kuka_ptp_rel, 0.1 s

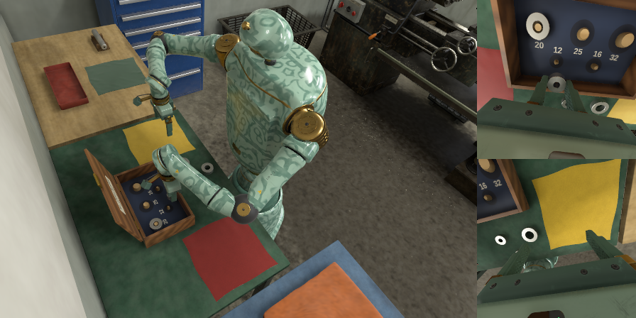R joints 76 57 -74 130 120 -118 110, 366 -228 166, -1 0 -100, 1 -100 0, 110. L joints 64 16 -66 93 106 -129 108, 462 54 97, -2 0 -100, -9 -100 1, 33. Torso joints 335. Base. Camera 672 665 1077, -40 -50 -77, -84 53 10

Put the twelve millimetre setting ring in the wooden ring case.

R: PTP_REL {A1 -0.01, A2 0.03, A3 0.00, A4 0.06, A5 -0.02, A6 0.01, A7 0.02}
L: PTP_REL {A1 0.21, A2 -0.27, A3 0.21, A4 -1.21, A5 -0.39, A6 0.42, A7 0.38}
L: GRIP(24.4)
